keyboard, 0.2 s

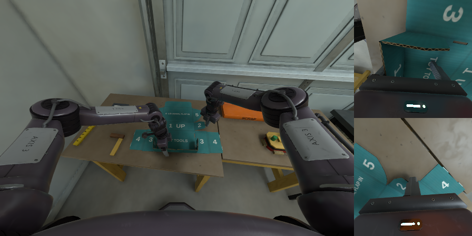R 201 622 487, 1 100 0, 67 -1 -74, 0. L -59 647 339, 17 98 -4, -1 5 100, 95. Base. Head 0 49. Camera 665, 0 75 66, 100 0 0

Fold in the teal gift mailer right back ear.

R> a9 r13 w1
